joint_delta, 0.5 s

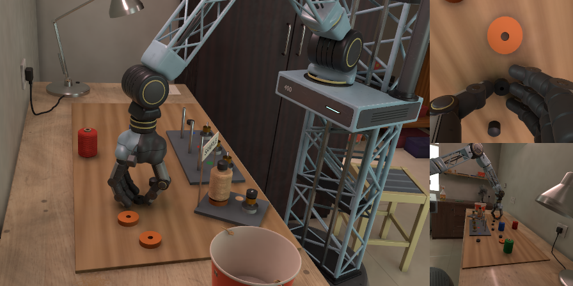R joints -16 49 -8 93 9 38 44, 771 130 34, 1 0 -100, 76 -65 1, 22, tips 0 -23 175, 30 20 177, 0 23 178, -30 19 177. Torso joints 527. Camera 1171 1009 623, -52 -75 -41, -85 52 11

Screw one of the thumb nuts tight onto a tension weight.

R509421513530472549436485t500503499i500499500m500495498r500500500
